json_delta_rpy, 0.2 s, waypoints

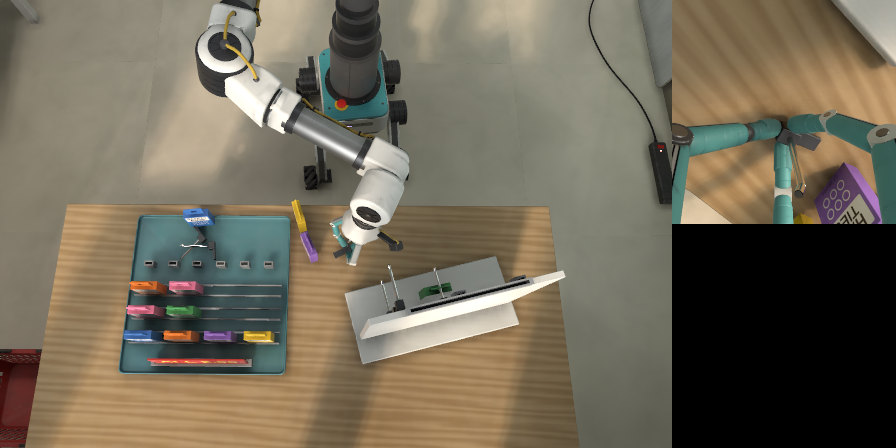R 711 -103 15, 4 -15 -99, 31 -94 15, 9, tips 0 -9 198, 10 4 199, -11 5 199. Base. Camera 997 -165 1139, -30 3 -95, 10 99 0

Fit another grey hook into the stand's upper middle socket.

{"arm": {"position": {"x": 0.0, "y": 0.0, "z": 20.0}, "rotation": {"roll": 0.0, "pitch": -0.1, "yaw": 0.3}, "grip": 0.00, "thumb": {"thumb_x": 0.0, "thumb_y": 8.6, "thumb_z": -3.0}, "index": {"index_x": -19.8, "index_y": -6.3, "index_z": -7.0}, "middle": {"middle_x": 17.2, "middle_y": -7.9, "middle_z": -6.8}}, "base": {"forward": -0.1, "left": -0.6, "turn_left": 0.0}}
